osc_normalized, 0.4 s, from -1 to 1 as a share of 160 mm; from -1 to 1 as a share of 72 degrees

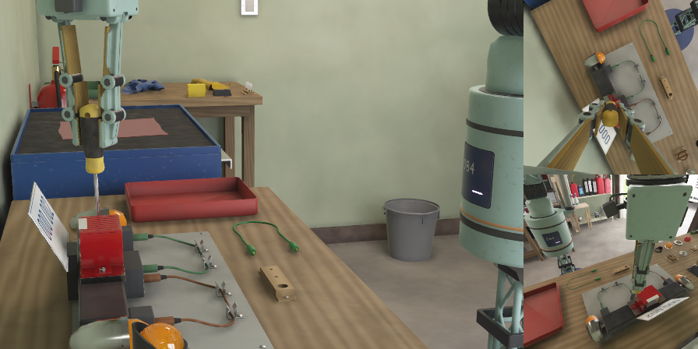R 907 280 236, 0 0 -100, -84 54 0, 31. Camera 909 1420 434, -21 -95 -23, -98 22 0

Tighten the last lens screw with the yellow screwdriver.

[0.006, 0.000, -0.020, 0.001, 0.001, 0.393, 1.00]
